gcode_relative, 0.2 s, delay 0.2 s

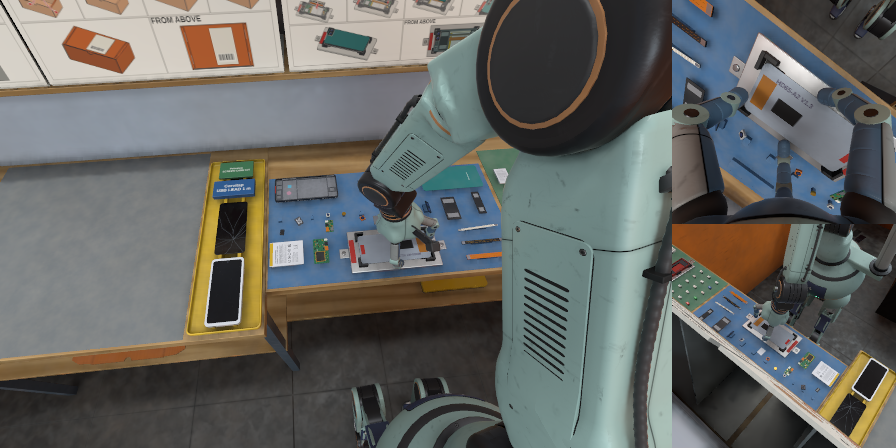R 371 8 856, 3 -31 -95, -4 95 -31, 86, tips 0 -53 146, 44 25 146, -44 25 147. Base. Camera 42 203 1488, 53 -6 -85, -10 -99 0

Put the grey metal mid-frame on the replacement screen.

G91 G1 X0.0 Y0.0 Z2.0 A0.0 B0.0 C0.0 S94.1
